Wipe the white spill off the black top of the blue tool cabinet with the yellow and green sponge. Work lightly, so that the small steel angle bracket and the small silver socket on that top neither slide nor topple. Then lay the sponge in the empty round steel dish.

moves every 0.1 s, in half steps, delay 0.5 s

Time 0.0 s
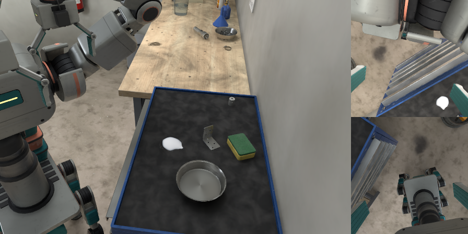C540 R411600365500600500422500438144e335562339 L422602431500600500578500562144e475576484

hold
L514506498500492500500
L535512497500480500494
L563524494500464500500
L590532491500450500497
L610540489500438500500
L621544490500432500496
L627546488499430498500
L627546490501428497496
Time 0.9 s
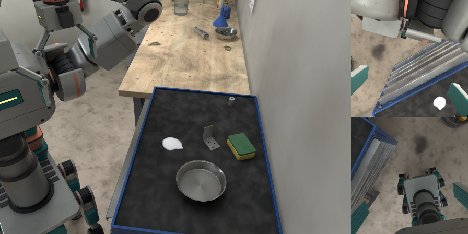C540 R411600365500600500422500438144e335562339 L427604430500600500572500570138e476579486

L628546487501428497500
L628546487501428497496
L628546487499428498500
L629546489499428498496
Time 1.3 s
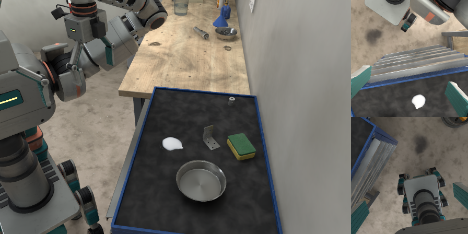C540 R411600365500600500422500438144e335562339 L447612428499600500540501592131e480588494

L629546489499426498500
L628546487501426496496
L628546487501428496500
L628546487501428497496
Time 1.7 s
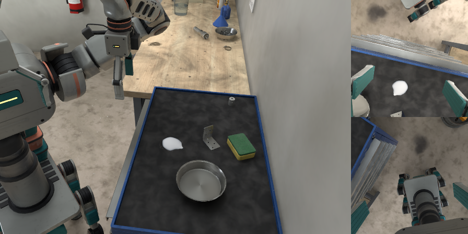C540 R411600365500600500422500438144e335562339 L469620426499600500498500600123e482595498

L628546487499428498500
L628546487499428498497
L628546487499428496500
L630546486501426496496
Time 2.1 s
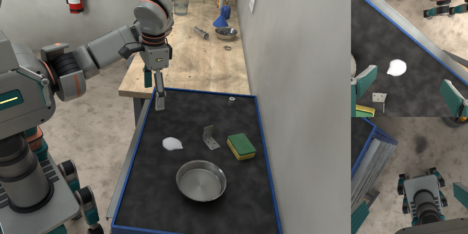C540 R411600365500600500422500438144e335562339 L488627424499600500460499592115e484600499

L630546484501426496500
L630546484501428497496
L630546484499428496500
L628546485499428496496
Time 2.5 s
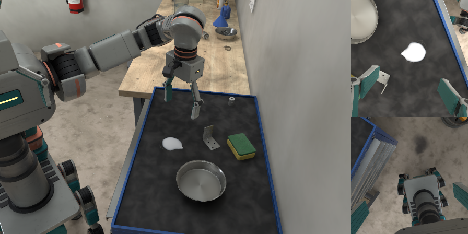C540 R411600365500600500422500438144e335562339 L513636421498600500422499562107e488604494

L626544486499430496500
L620542486499432496500
L603536487499442496500
L580528488501454496500
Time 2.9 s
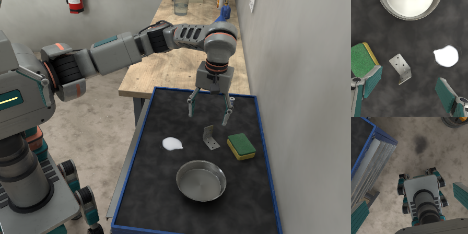C540 R411600365500600500422500438144e335562339 L535644419498600501403498523099e491607484

L552518491501470496500
L527508493
hold
L503498497499500498500
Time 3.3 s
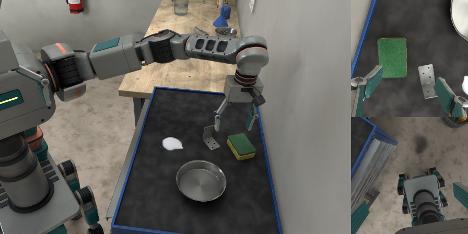C540 R411600365500600500422500438144e335562339 L556652417498600500402498482095e493609467

hold
hold
L499502498500500500497
L498516501
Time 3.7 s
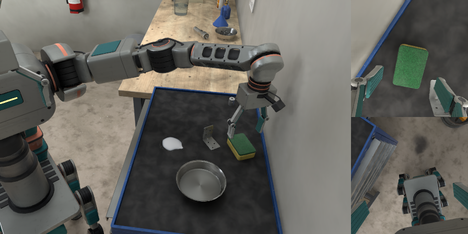C540 R411600365500600500422500438144e335562340 L562654416500600500405500470095e492609458

L496534501500500500493
L496554501
L496564501
L496562501
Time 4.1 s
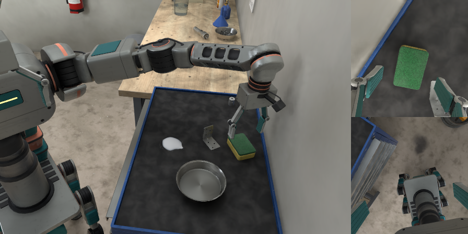C540 R411600365500600500422500438144e335562339 L563654416500600500405500470095e492609458

L496552501498502501487
L498534501
L500520500
L500508500500500500500
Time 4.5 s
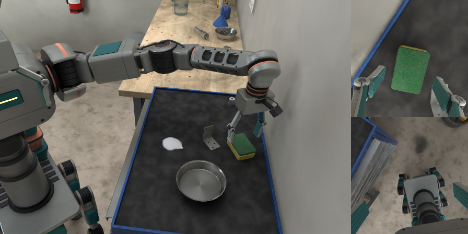C540 R411600365500600500422500438144e335563339 L562662416500600500405500470088e494614462

hold
hold
L500500500500500500471
hold
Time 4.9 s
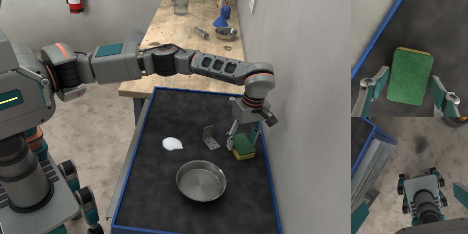C540 R411600365500600500422500438144e335562339 L562669416500600500404500471075e495618466

hold
hold
L500502500500500500496
hold
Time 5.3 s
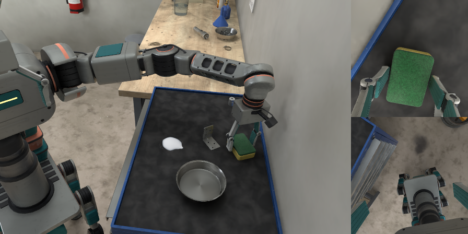C540 R411600365500600500422500438144e335562339 L562669416500600500404500471075e495618466

hold
hold
L500480500
L500454500500500500496
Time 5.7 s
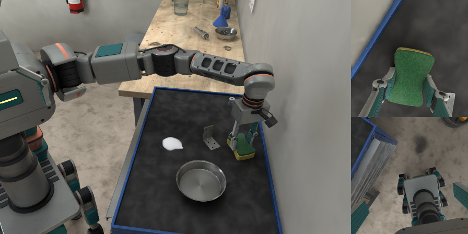C540 R411600365500600500422500438144e335562339 L561669416500600500404500471047e495618466

L499418498500498500509
L493396498
L463398491500488500500
L428422486500476500500
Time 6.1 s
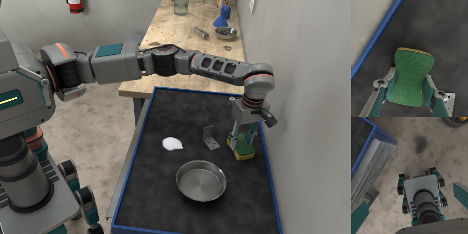C540 R411600365500600500422500438144e335563339 L561668416500600500404500471046e495617466

L394456480502464499500
L375480478501458502500e502516583
L365494475501454502500e500522571
L363500476501454502500e498516558
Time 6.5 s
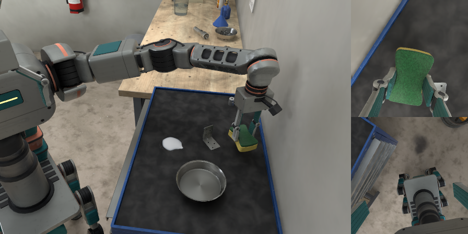C540 R411600365500600500422500438144e335562340 L560653415500600499405500469047e493609462

L363502476501454502500
L363502474499454503500
L363502474499454504500
L365504475499454504500
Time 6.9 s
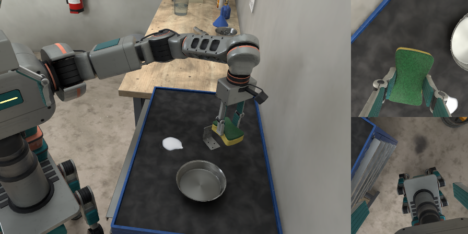C540 R411600365500600500422500438144e335562339 L540647412501600500415501448047e493610476

L374514476499458504500
L390530480501464502500
L425552485501474502500
L460568492
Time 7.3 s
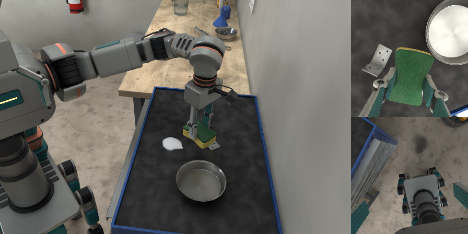C540 R411600365500600500422500438144e335563340 L520647408501600500430501429047e492611482

L486580496
L496580499
L498572501
L498558501
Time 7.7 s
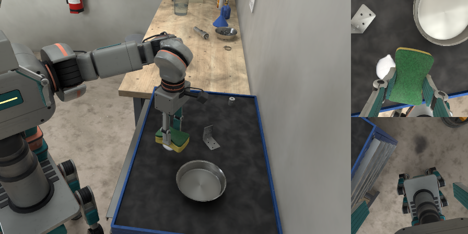C540 R411600365500600500422500438144e335563340 L497651404501600500450501413047e493616483

L500538500
hold
hold
hold
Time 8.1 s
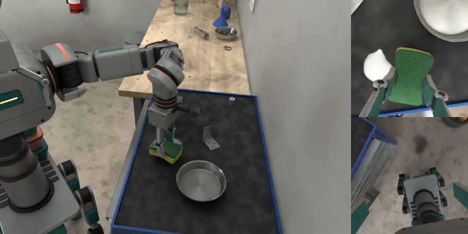C540 R411600365500600500422500438144e335563339 L496663404500600500452500412047e494622484

hold
L506502511
L515502527
L526502546
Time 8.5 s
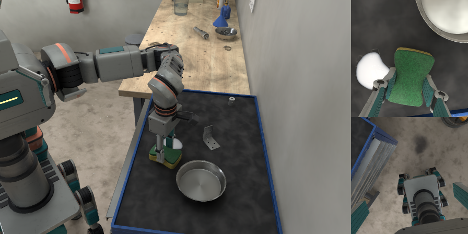C540 R411600365500600500422500438144e335562340 L495669404500600500452500412047e494626485

L533504563
L538504572
L539504573
L540504575
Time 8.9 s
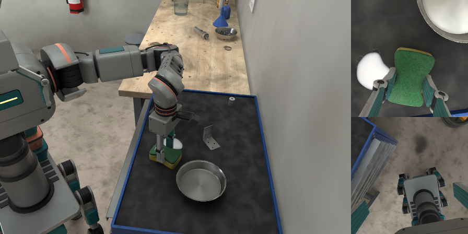C540 R411600365500600500422500438144e335563339 L496669405500600500452500412047e494626487

L540504575
L530502570
L511502559
L489504535
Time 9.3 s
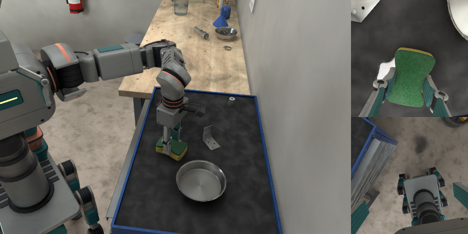C540 R411600365500600500422500438144e335563339 L502669416500600500452500412047e491627497

L470504506
L458504476
L456502449
L457502434
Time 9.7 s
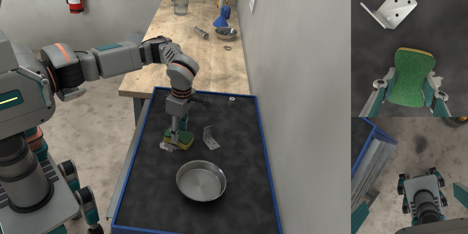C540 R411600365500600500422500438144e335563339 L507669427500600499452499412047e488628505

L458504425
L460504423
L460502423
L462502428
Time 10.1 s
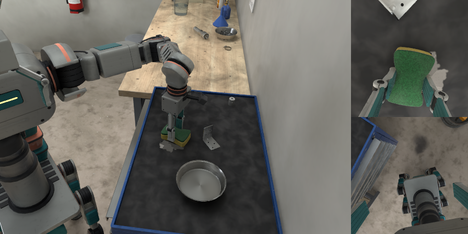C540 R411600365500600500422500438144e335563339 L502669427501600500452500412047e487628506

L467502437
L474504454
hold
hold
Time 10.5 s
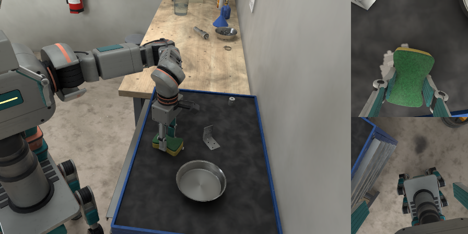C540 R411600365500600500422500438144e335562340 L495670414500600500452501412047e492627495

hold
L499502496
hold
L500490494
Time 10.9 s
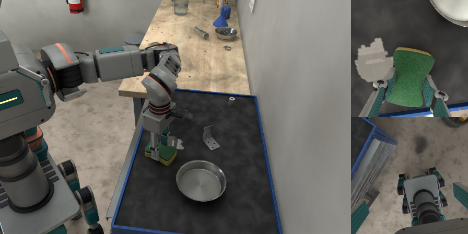C540 R411600365500600500422500438144e335562340 L491670406500600500452501412047e494627487

L504470492
L513442483
L527414474
L547412457
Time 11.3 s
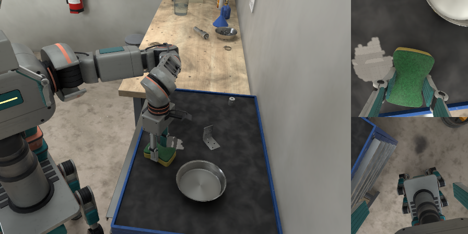C540 R411600365500600500422500438144e335563339 L490670406500600500452500412047e494627487

L568432438
L585464419
L596486409
L598500409
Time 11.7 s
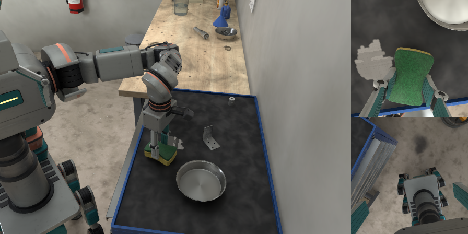C540 R411600365500600500422500438144e335563340 L493661403500600500452500412047e494623483

L595506412
L582512424
L565518441
L542520463
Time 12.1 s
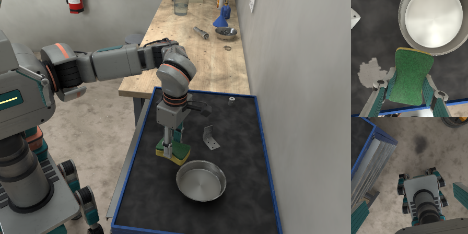C540 R411600365500600500422500438144e335562340 L503653393499600500452500412047e494616474

hold
hold
hold
hold
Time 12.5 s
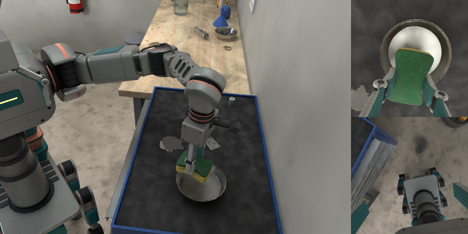C540 R411600365500600500422500438144e335562340 L520654377499600501452500412047e493613453

L501514497
L501528496
L501540497
L501544497
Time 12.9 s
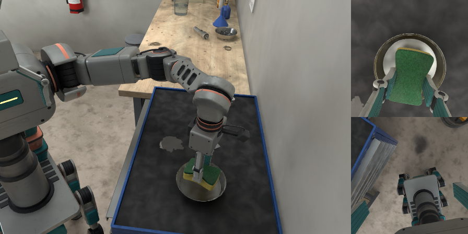C540 R411600365500600500422500438144e335562340 L523655375500600500452500412047e492613450

L500540500
L500534500
L500522500
hold
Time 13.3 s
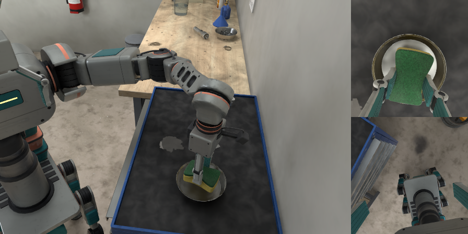C540 R411600365500600500422500438144e335563340 L523659375500600500452500412047e493615450

hold
hold
L500502500500500500529
hold
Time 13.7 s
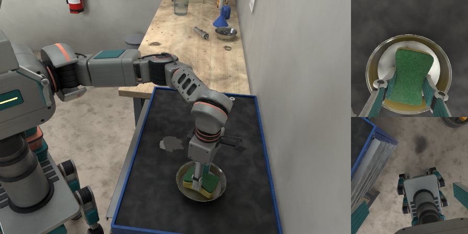C540 R411600365500600500422500438144e335563340 L523665374500600500452500412047e494619451

hold
hold
hold
hold
